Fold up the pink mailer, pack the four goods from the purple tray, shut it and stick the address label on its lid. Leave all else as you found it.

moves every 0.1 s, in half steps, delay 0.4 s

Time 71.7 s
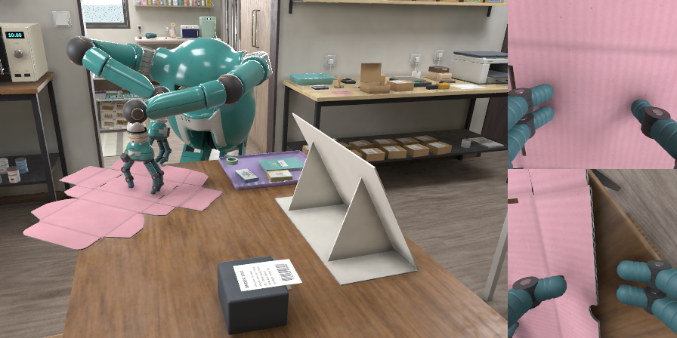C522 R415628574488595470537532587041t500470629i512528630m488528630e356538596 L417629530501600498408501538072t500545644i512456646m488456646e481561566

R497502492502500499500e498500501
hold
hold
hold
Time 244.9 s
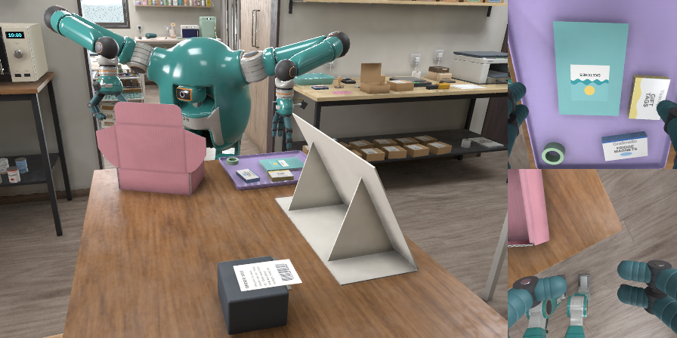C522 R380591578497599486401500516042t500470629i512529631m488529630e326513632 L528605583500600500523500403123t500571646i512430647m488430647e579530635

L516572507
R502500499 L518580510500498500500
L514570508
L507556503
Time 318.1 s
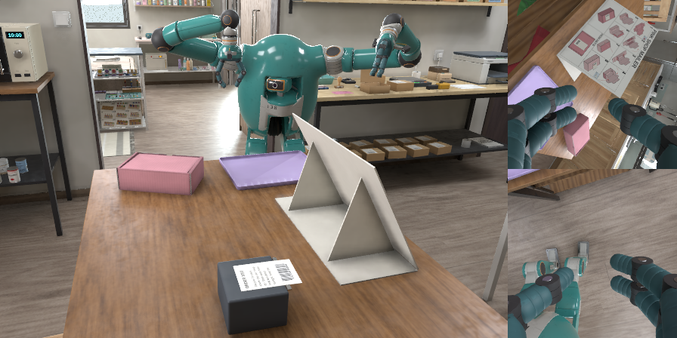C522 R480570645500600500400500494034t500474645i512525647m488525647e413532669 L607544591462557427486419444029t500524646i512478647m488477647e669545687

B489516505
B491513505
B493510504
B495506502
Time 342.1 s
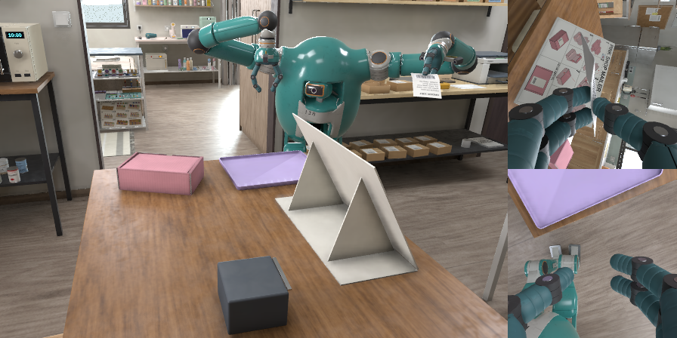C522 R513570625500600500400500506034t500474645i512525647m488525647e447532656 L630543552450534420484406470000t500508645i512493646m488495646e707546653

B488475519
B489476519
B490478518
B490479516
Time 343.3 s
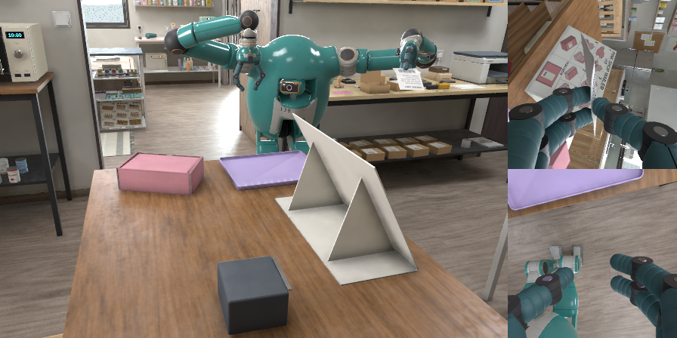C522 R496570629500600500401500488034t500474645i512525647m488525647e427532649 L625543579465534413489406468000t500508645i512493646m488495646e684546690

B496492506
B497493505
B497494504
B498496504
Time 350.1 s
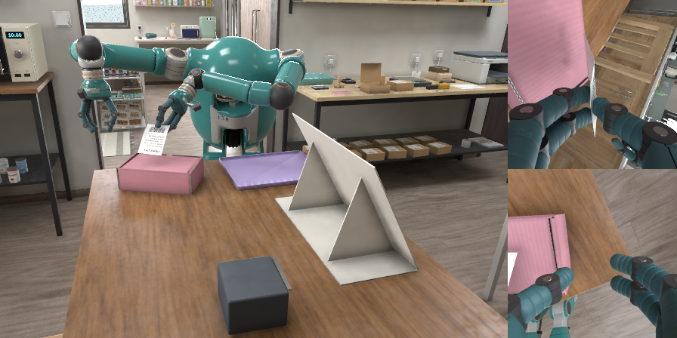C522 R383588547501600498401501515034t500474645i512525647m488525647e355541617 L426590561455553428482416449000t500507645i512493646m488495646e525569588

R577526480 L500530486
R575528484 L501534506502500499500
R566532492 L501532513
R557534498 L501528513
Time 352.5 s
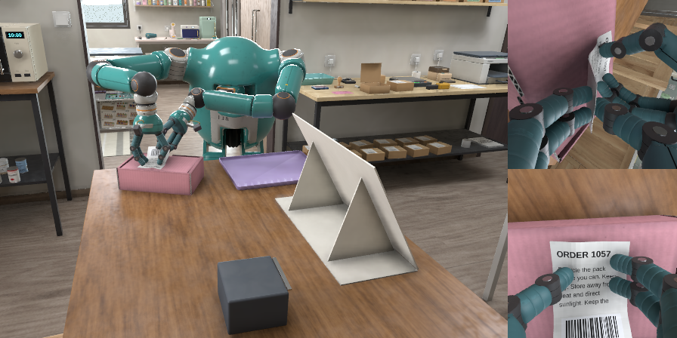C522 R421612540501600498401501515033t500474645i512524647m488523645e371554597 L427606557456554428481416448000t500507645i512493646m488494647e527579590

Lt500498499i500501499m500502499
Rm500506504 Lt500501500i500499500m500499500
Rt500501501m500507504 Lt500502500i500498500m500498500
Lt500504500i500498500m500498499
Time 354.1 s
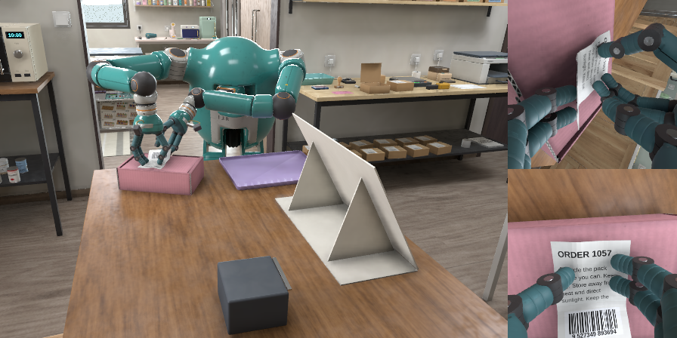C522 R421612540502600498401502515033t500475646i512525646m488524647e371555597 L427606557456554428482416449022t500518645i512478646m488478646e527579590

Re497500502 L502496518m500505500e500478493
Rm500511503 L505494535i500503500e499472491
Rm500511503 L508490544502502499500m500506499e501478494
Rt500501500 L517488539508500497500i500501500m500501499e507488496
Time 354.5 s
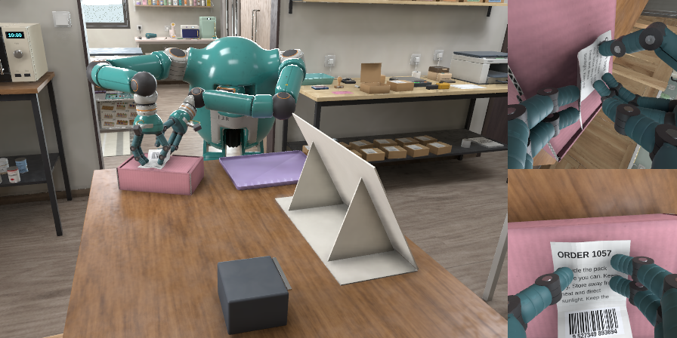C522 R421612540501600498401502515034t500473646i512525646m488524647e371555597 L427606557456554428482417448020t500518645i512481646m488481646e527579590

Rm500511502 L534470509521498496500i500499500m500498500e527476490
L553456479535500492500
Ri500500501 L567450461540500492500
L572454458538500493500
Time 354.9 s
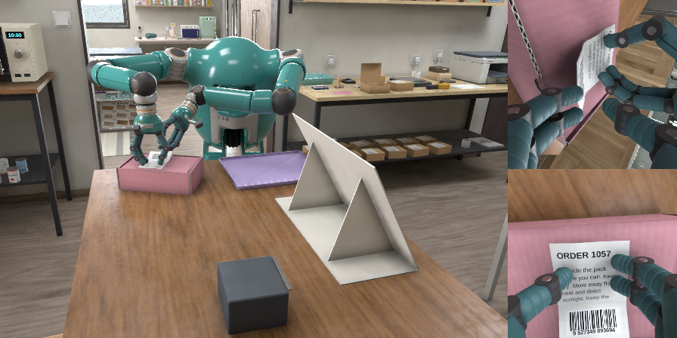C522 R421612540501600498401501515035t500473646i512525646m488524647e371554597 L428605563455554429482417448017t500518645i512484646m488485646e527574588

L579460453535500495500
L583468448532500494500
Ri500499501 L587472444529500494500
L581474448526500496500
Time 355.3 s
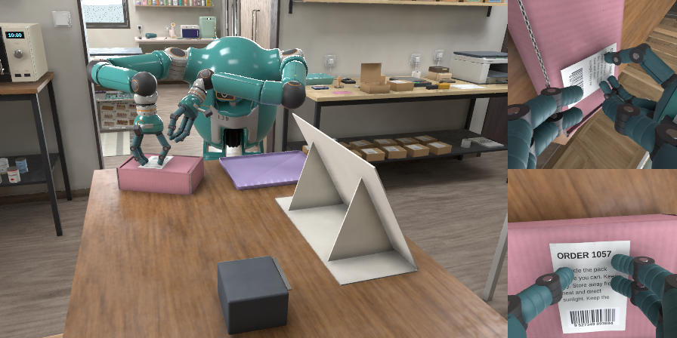C522 R421612540501600498401501515035t500474646i512525646m488525646e371554597 L438596562458570442479431431018t500518645i512483646m488484646e536567586

L549486469517500497500
L515498491
hold
hold
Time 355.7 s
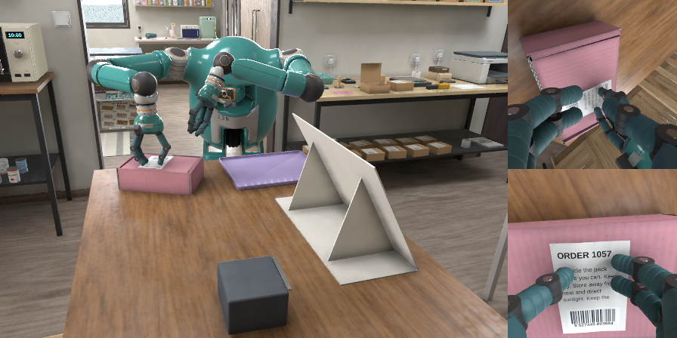C522 R421612540501600497401501516035t500474646i512525646m488525646e371554597 L457589552461583461477450417018t500518645i512483646m488483646e551561585

hold
L498502497
L497504495
hold
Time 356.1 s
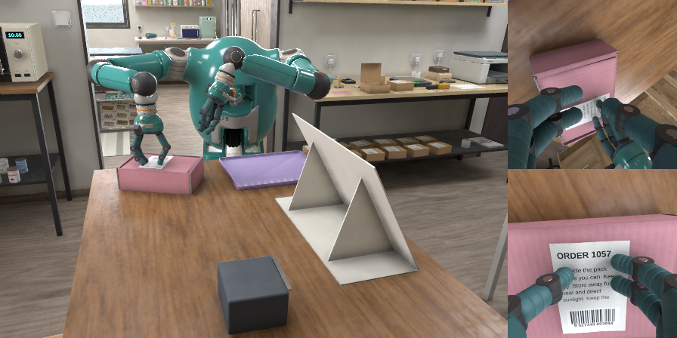C522 R421612540501600497401501516034t500474646i512525646m488525646e371554597 L463586549462586467476456413018t500518645i512483646m488483646e554560586

hold
hold
R498508501503498505500
R498498501504498510500
R498488501i500500501
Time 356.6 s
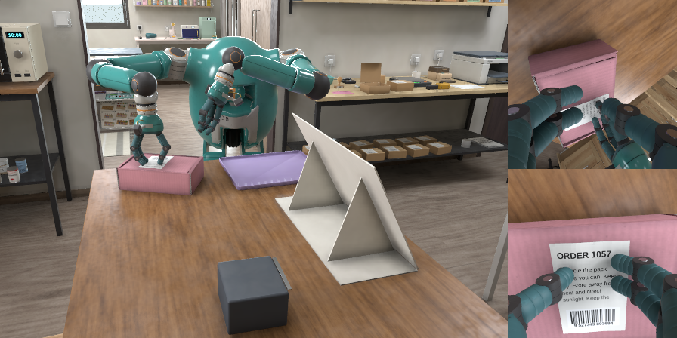C522 R421612540501600497401501516034t500474646i512525646m488525646e371554597 L463587549462586467476456413018t500518645i512483646m488483646e554560586

R499480503i500501500m500502500
R502482515500500500500m500493499
R504490526i500500499m500491498
R503498531
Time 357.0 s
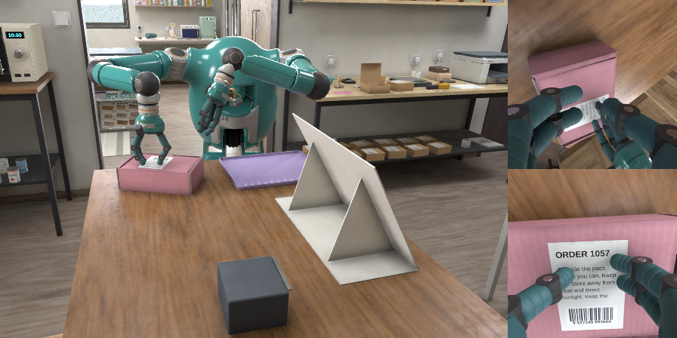C522 R421611540496600499401497515038t500474646i512525647m488533649e372553595 L463587548462586467476456413018t500518645i512483646m488483646e554560586

R505506530m500496499
R503518520
R501526506
R500526500
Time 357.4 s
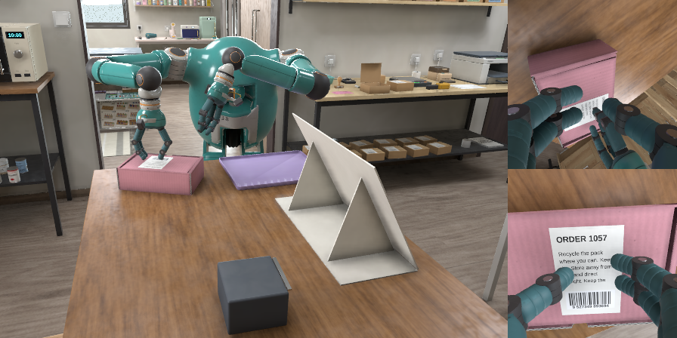C522 R422608544496600499401497515036t500474646i512525647m488528647e371552597 L463587548462586467476456413018t500518645i512483646m488483646e554560586

R500522500
R498518501
Rm500499500
hold
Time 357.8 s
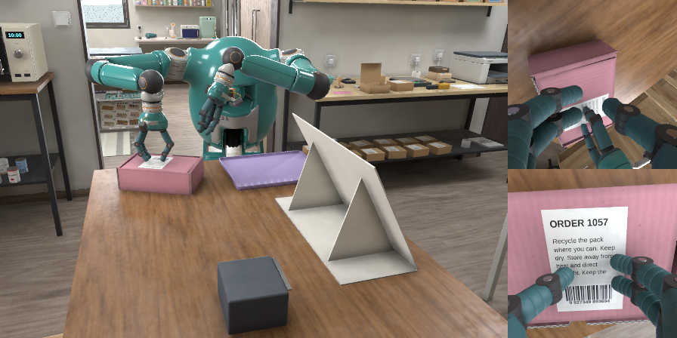C522 R422612548496600499401497515034t500474645i512525647m488526647e369553598 L463587548462586467476456413018t500518645i512483646m488483646e554560586

Rt500498501
hold
R497516499
R497506499m500498500
R497494499
R498484501t500498501m500499500
R499478503
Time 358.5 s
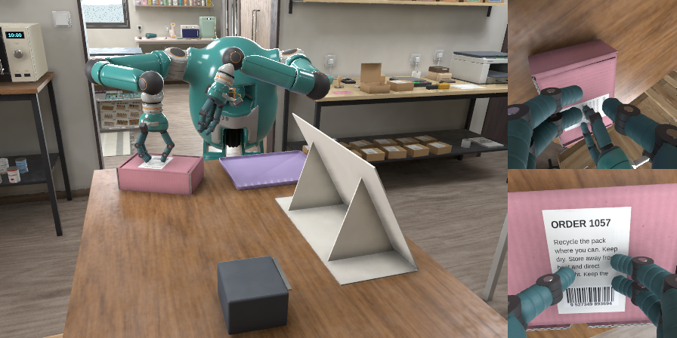C522 R423612548497600498401497515034t500475645i512525646m488526647e369553598 L463587549462586467476456413018t500518645i512483646m488483646e554560586

R502482515t500501500m500501500
R505490527
R505500535
R504506533
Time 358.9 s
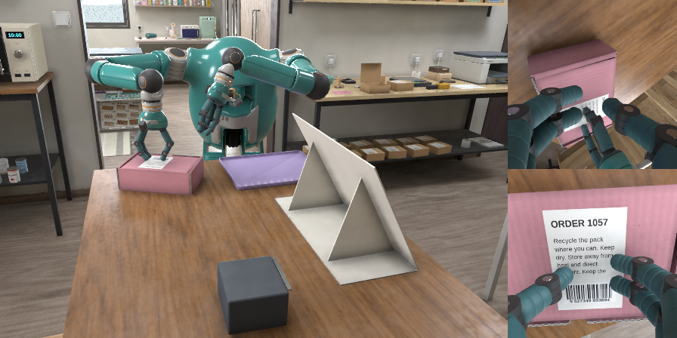C522 R422610548497600499401497515035t500473646i512525646m488524647e369552598 L463587548462586467476456413018t500518645i512483646m488483646e554560586

R503516520
R501526506
R500528500
R500524500
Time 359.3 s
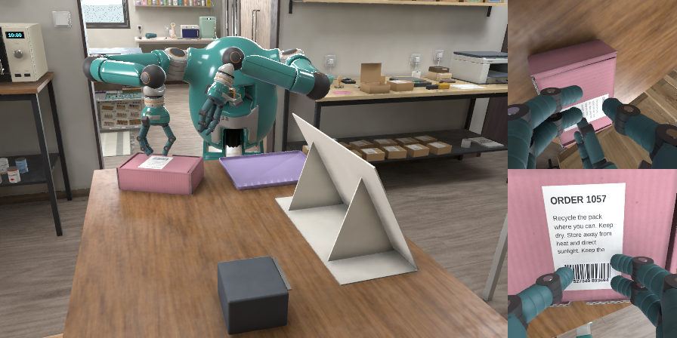C522 R423609554496600498401497515034t500474646i512525646m488525647e367551600 L463587548462586467476456413018t500518645i512483646m488483646e554560586

R498518501
hold
Rt500498500
hold
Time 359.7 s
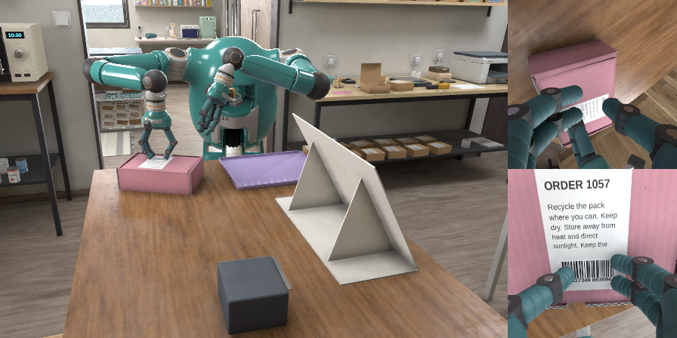C522 R424612555497600498401497515033t500475645i512525646m488525647e366553601 L463587548462586467476456413018t500518645i512483646m488483646e554560586

Rt500497501
Ri500501501
Rt500500501i500499500m500499500
Rt500504500i500497500m500496500
R498512501t500505499i500496499m500495499 L501500497t500505500i500495500m500495500
R498494501t500499500i500501500m500501500 L512492497t500513500i500487500m500486500
R496470500t500488501i500512501m500513501 L522486498t500521500i500479500m500479500
R493446500t500480501i500520501m500520501 L526482500t500521500i500478500m500478500
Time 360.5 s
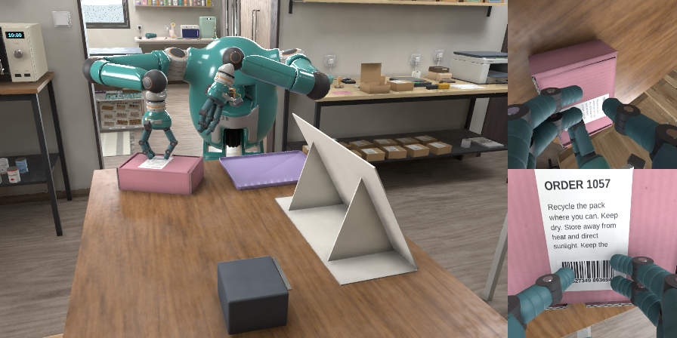C522 R424613555497600498401497515033t500475645i512524646m488525646e366553601 L463587548462586467476456413018t500518645i512483646m488483646e554560586

R487440501t500482501m500518501 L529482501t500515500m500485500
R463444502m500511500 L529482501i500492500
R441452504501500497500e471464537 L528482499
R428458505i500502500 L526482500
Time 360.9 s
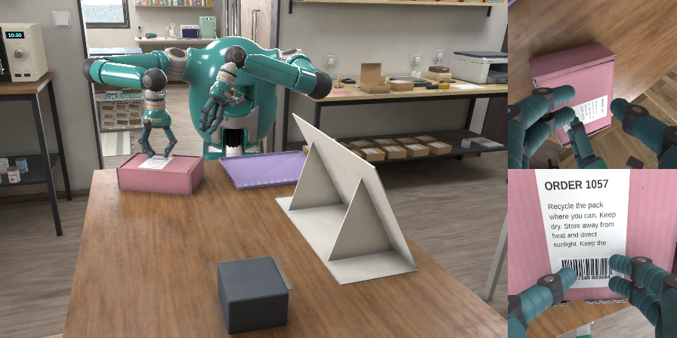C522 R423611555497600499401497515030t500476644i512523646m488523646e366552601 L465586548462586467476456413033t500526645i512476646m488476646e556559586

R423460505499500498500 L526482500
R423462505499500498500 L528482499
R425464504501500497500 L526484500
R425462504501500497500 L516490499
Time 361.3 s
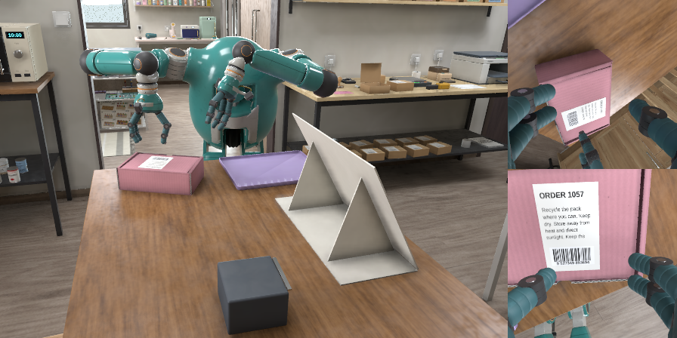C522 R418599556497600499401497515068t500457646i512541647m488542647e362545606 L471582548462586467476456413068t500543645i512458647m488458646e561558587

R423462505
R423462505499500498500
R428464505
R454478502
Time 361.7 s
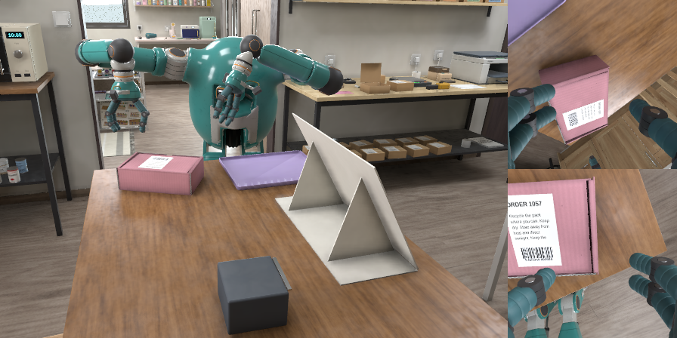C522 R399589557500600498401500515070t500456646i512542647m488543647e355540617 L477577548462586467476456413069t500544645i512458647m488458646e566556588

hold
R500500500500500500500
hold
R500500500
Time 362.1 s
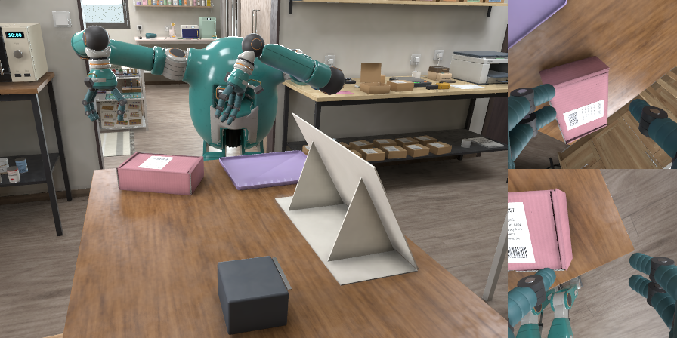C522 R383581558501600498401502515070t500456646i512542647m488543647e351536626 L478577548462586467476456413069t500544645i512458647m488458646e566556588

hold
L501500502
L501498502
L501498502
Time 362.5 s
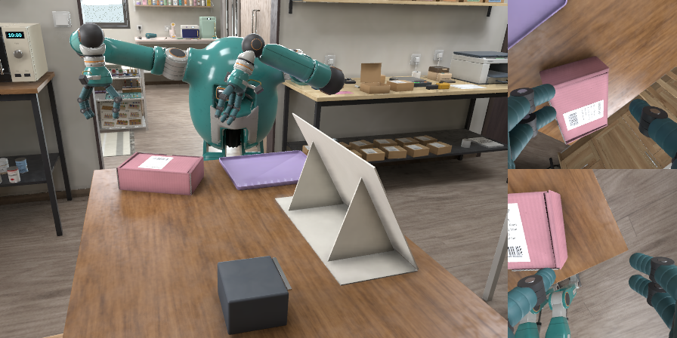C522 R381580558502600498401502515070t500456646i512542647m488543647e351535627 L478577548462586467476456413069t500544645i512458647m488458646e566556588

hold
hold
hold
hold
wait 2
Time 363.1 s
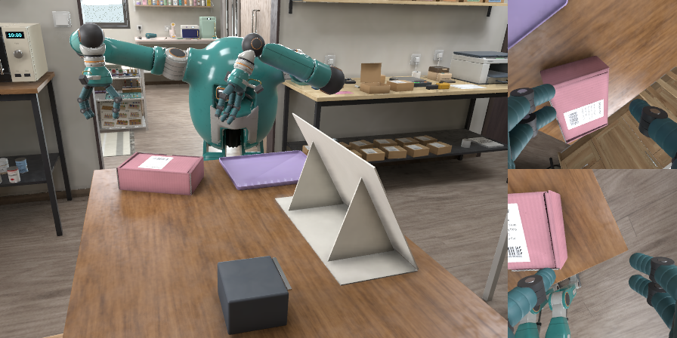C522 R381580558501600498401502515070t500456646i512542647m488543647e351535627 L478577549462586467476456413069t500544645i512458647m488458646e566555589

hold
hold
hold
hold
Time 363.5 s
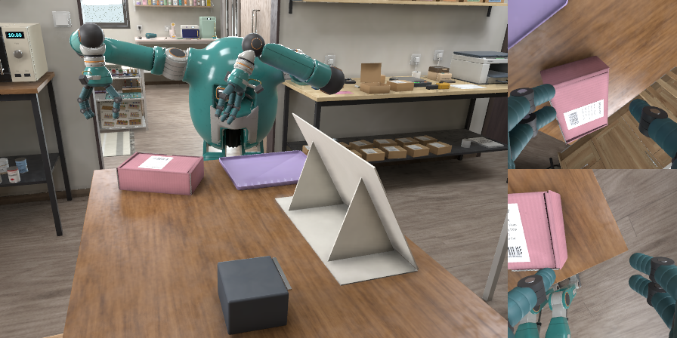C522 R381580558501600498401502515070t500456646i512542647m488543647e351535627 L478577549462586467476456413069t500544645i512458647m488458646e566556589

hold
hold
hold
hold
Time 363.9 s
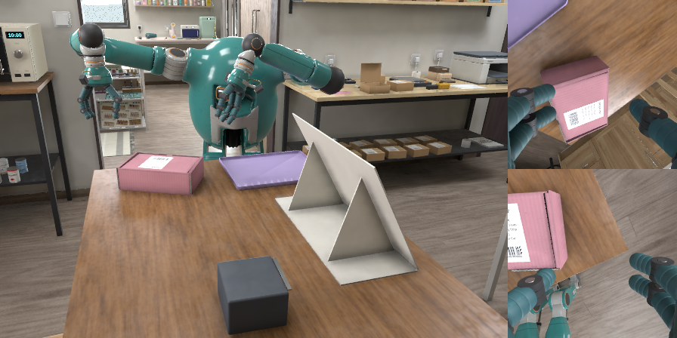C522 R381580558501600498401502515070t500456646i512542647m488543647e351535627 L478577549462586467476456413069t500544645i512458647m488458646e566556589

done
